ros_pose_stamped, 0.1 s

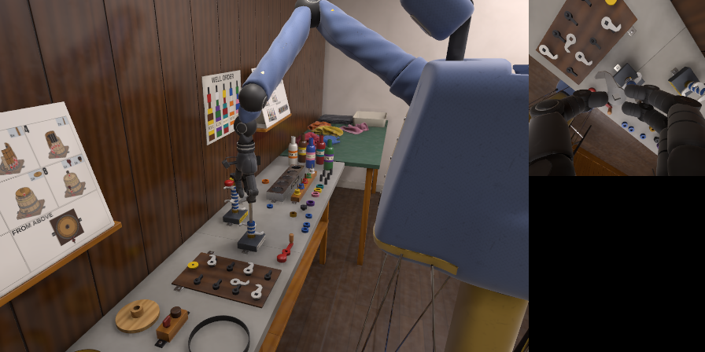R 628 62 224, 0 0 -100, 78 -62 0, 21, tips 0 -24 159, 15 20 160, -15 19 160. Base. Camera 10 971 736, 48 -80 -36, -86 -51 -1
pose: {position: {x: 0.6276, y: 0.0618, z: 0.2240}, orientation: {x: -0.901, y: -0.434, z: -0.002, w: 0.000}}
gripper: {position: 0.0214}
thumb: {thumb_x: 0.0000, thumb_y: -0.0245, thumb_z: 0.1585}
index: {index_x: 0.0152, index_y: 0.0201, index_z: 0.1598}
middle: {middle_x: -0.0152, middle_y: 0.0188, middle_z: 0.1602}
base: {forward: 0.0000, left: 0.0000, turn_left: 0.000}

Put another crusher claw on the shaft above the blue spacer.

pose: {position: {x: 0.6308, y: 0.0166, z: 0.2282}, orientation: {x: -0.841, y: -0.541, z: 0.002, w: -0.001}}
gripper: {position: 0.0064}
thumb: {thumb_x: 0.0000, thumb_y: -0.0208, thumb_z: 0.1570}
index: {index_x: 0.0152, index_y: 0.0183, index_z: 0.1585}
middle: {middle_x: -0.0152, middle_y: 0.0151, middle_z: 0.1584}
base: {forward: -0.0001, left: 0.0001, turn_left: 0.000}
